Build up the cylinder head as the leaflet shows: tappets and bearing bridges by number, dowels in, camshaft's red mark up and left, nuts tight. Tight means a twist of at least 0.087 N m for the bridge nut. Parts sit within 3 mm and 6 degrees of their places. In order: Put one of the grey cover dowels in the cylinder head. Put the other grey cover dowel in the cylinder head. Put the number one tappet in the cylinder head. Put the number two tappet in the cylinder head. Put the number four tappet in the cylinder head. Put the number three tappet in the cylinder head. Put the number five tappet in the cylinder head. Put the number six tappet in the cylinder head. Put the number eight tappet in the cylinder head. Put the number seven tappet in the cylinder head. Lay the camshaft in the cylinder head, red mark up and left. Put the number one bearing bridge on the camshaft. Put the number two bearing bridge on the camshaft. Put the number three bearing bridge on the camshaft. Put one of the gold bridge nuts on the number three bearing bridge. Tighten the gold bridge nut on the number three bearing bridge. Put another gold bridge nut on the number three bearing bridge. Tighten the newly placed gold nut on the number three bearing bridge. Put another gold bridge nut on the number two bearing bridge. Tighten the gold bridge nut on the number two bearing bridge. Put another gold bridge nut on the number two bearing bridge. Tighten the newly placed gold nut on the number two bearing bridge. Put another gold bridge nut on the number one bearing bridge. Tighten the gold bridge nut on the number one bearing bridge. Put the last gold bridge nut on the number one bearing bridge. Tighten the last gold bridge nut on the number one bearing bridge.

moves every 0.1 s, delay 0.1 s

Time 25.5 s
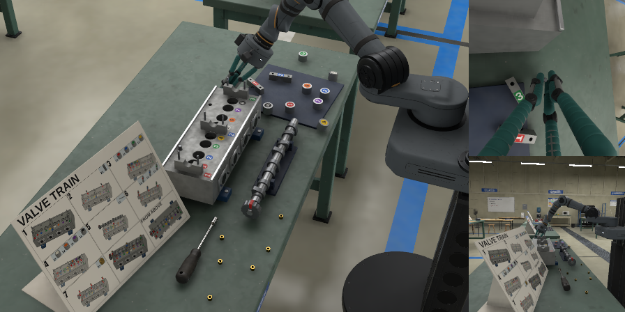C542 R490822690443579480425439474011e556721671

R500505500
hold
hold
R500502500500500499500
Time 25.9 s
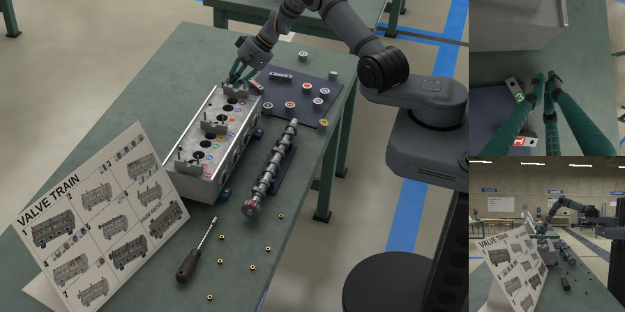C542 R490823690442579480425439474011e556722671

R500502500500500499512
hold
hold
hold
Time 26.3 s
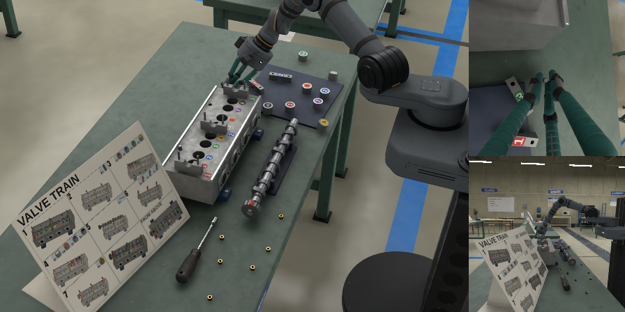C542 R490823690443580480425440474019e556722671

hold
hold
R502495500502500494500
R505485500505500485500
R504480500507500477500
